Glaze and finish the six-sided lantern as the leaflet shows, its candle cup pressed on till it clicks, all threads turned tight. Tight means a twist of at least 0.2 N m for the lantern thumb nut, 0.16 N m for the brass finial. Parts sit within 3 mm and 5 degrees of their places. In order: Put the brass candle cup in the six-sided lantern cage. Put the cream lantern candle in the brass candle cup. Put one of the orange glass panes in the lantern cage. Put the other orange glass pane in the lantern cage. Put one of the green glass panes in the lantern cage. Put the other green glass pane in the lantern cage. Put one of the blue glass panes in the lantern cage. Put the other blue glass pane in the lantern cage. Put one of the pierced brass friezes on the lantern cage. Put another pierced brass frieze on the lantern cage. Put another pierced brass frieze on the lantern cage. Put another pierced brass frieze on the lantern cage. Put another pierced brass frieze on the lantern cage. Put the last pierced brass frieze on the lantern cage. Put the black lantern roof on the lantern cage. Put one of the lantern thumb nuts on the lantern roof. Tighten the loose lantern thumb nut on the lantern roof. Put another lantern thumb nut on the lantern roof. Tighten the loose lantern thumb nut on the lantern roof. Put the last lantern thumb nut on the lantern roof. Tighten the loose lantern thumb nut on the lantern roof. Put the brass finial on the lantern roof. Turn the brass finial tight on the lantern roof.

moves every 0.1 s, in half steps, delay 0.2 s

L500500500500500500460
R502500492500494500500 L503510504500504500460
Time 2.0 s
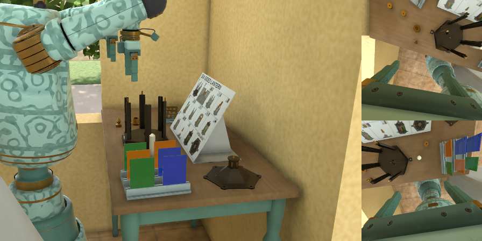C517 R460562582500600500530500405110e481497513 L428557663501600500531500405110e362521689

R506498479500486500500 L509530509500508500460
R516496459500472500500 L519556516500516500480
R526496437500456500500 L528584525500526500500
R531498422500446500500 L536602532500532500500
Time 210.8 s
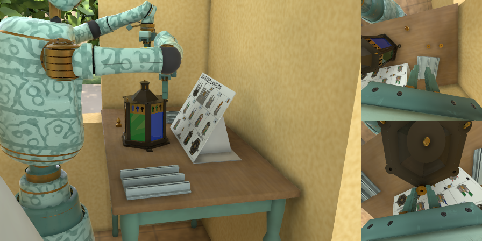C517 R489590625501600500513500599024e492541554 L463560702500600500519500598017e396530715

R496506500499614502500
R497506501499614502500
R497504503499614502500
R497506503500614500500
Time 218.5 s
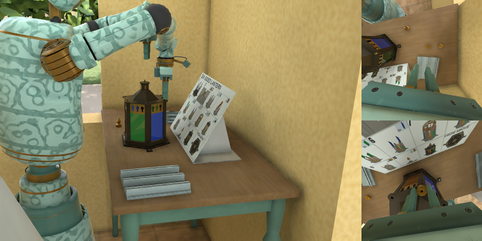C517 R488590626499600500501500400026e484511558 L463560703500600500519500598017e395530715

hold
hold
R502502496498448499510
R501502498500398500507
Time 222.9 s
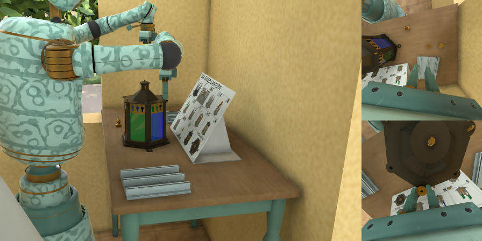C517 R489591625500600500508500600024e492538554 L463560702500600500519500598017e396530715

R498500499500622500500
R498502499498620499500
R498502499500622500500
R498502499500624500500
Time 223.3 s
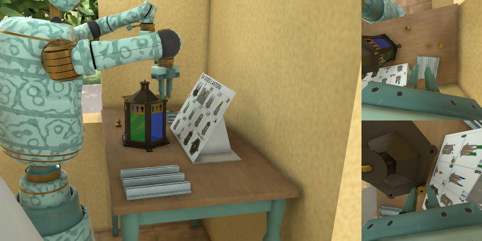C517 R489591625500600500583500556024e491529554 L463560702500600500519500598017e395530715

R500502500500622500500
R501502498500620500500
R501502498500622500500
R501502498500622500500
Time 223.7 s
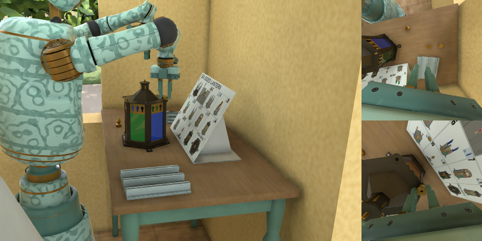C517 R488591625500600500595500470024e488520555 L463560702500600500519500598017e395530715

R501502498498620499500
R501502498498620499500e486478511
R501502498498622499500e493490506
R502502496498614499500e499500502
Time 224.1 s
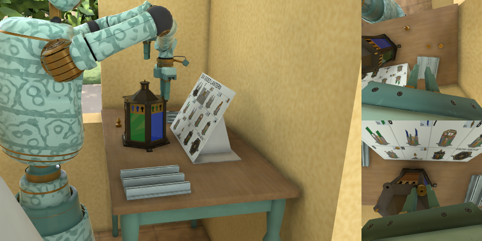C517 R488590626500600500536500407024e485512558 L463560702500600500519500598017e395530715

R502502496498574499500
hold
hold
hold
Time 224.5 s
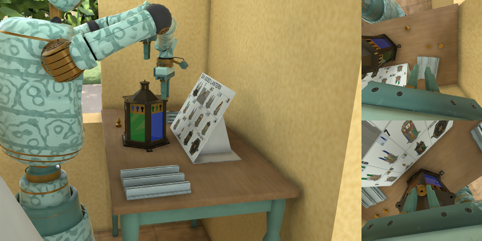C517 R488591626500600500471500404024e484510558 L463560703500600500519500598017e395530715

R501500498500500500500
hold
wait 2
R501500498500448500510
R502500496500398500509
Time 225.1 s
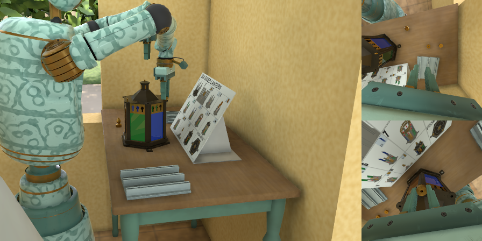C517 R488591626500600500470500404024e484510558 L463560703500600500519500598017e396530715

R501500498500378500500
R498500499500376500500
R498500499500378500500
R498498499500378500500
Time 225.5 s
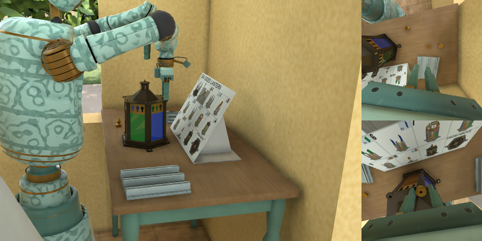C517 R489591625500600500528500404033e487517556 L463560702500600500519500598017e396530715

R500498500500378500500
R499500502500378500500
R497500501500378500500
R498500499500378500500
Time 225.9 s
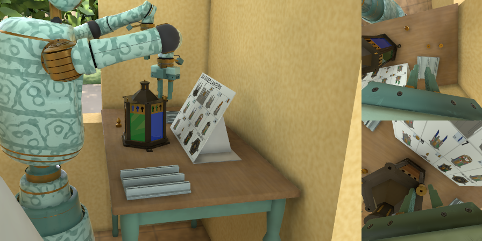C517 R489591625500600500593500462033e490526554 L463560702500600500519500598017e395530715

R498500499500378500500
R500500500501378498500
R500498500501378498500
R498498499500380500500
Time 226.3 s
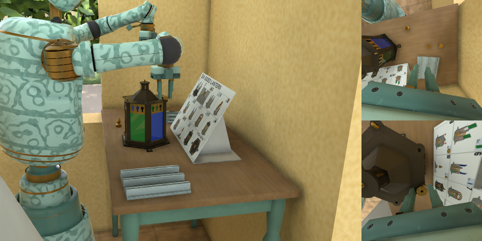C517 R488591625499600499587501549033e492535554 L463560702500600500519500598017e395530715

R498500499500378500500
R498500499500378500500
R498500499500380500500
R498500499500378500500
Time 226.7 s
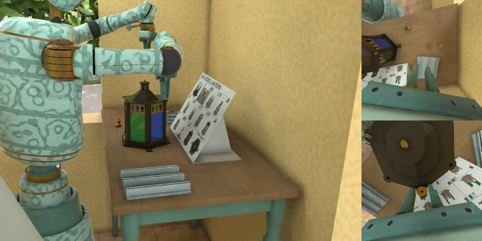C517 R489591625500600500516500599033e492543554 L463560702500600500519500598017e395530715

R500498500500378500500
R500498500501378498500
R498500499501380498500e489544510
R498500499500378500500e492532509
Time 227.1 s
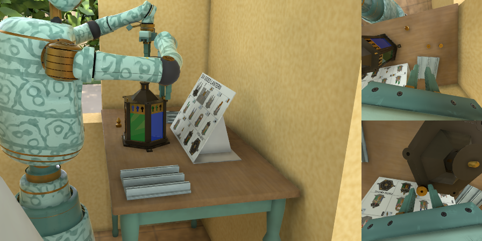C517 R489591625500600499433500574033e491551555 L463560702500600500519500598017e395530715

R499500502500378500500e496512505
R500498500500386500500
R498498499500428500500
R498500499500474500500
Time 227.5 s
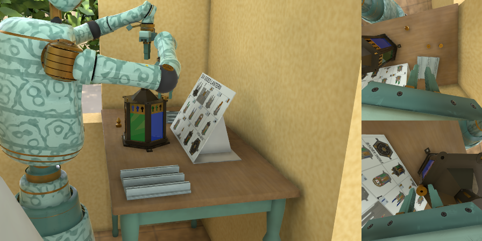C517 R489591625500600499400500494033e489557557 L463560703500600500519500598017e396530715

hold
hold
R498498499500550500467
R498500499500600500500
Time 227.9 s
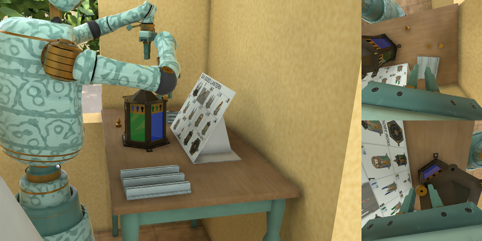C517 R489591625500600500407500463033e489559557 L463560703500600500519500598017e395530715

R501500498500622500500
R499500497500622500500
R499500497500624500500
R499500497499624502500
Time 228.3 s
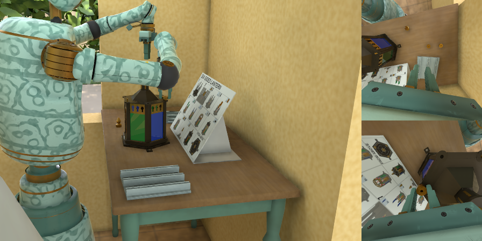C517 R489591625500600500402500519025e490553556 L463560702500600500519500598017e396530715

R496500498499622502500e504464495
R496500498500622500500
R496500498500624500500
R496500498499622502500
